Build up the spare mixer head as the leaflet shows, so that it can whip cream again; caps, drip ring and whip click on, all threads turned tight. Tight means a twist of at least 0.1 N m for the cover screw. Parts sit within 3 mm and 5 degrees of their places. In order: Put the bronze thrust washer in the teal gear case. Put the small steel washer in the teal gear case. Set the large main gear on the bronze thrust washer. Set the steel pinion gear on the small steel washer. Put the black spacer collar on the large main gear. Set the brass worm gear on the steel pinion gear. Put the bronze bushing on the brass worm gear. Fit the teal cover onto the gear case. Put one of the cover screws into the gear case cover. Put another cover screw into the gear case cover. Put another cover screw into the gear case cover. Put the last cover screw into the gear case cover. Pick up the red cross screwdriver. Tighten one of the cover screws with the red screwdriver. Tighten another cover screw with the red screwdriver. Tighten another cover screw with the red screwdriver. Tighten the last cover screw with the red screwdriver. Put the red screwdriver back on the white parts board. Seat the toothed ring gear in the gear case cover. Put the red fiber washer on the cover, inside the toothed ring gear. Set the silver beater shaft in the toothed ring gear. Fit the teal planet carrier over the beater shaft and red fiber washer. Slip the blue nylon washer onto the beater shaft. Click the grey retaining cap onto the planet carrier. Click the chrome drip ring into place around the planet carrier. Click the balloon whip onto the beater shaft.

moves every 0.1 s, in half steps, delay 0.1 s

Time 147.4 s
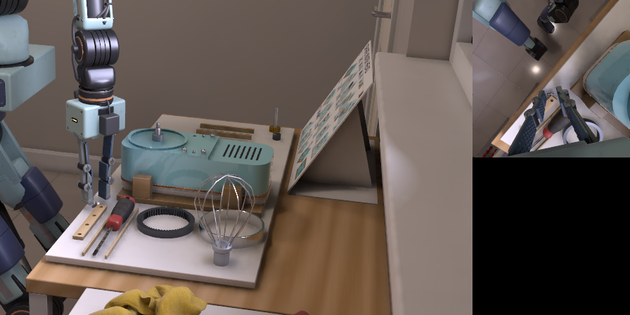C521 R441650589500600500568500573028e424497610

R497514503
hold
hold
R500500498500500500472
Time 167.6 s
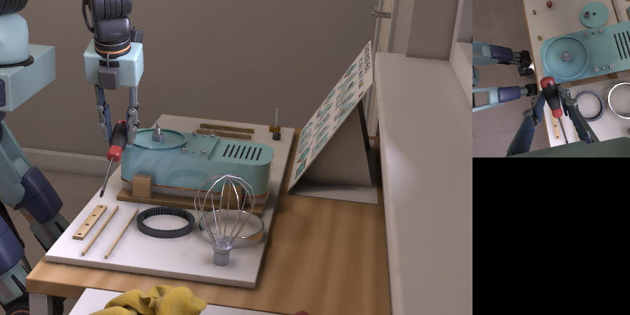C521 R451620598503594534600500492033e418489622

R485478577542492497500
R486506565533494499500
R488534546522496499500
R494542526514498499500
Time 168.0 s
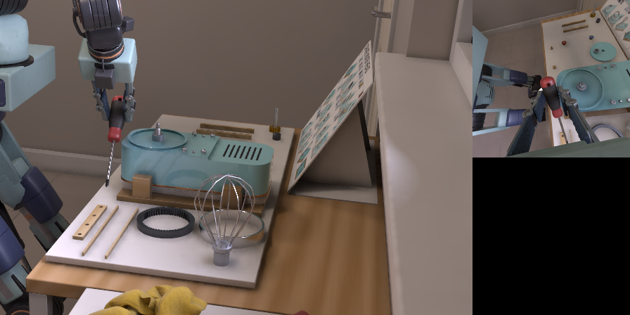C521 R447617614502581559600500497033e419491617

R498536509
R498520502
R500506500
hold
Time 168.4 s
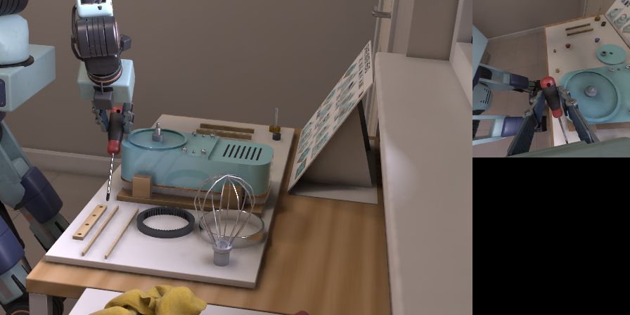C521 R446625617501576565600500498033e424497611

hold
R497506497
R494512493
R492518490
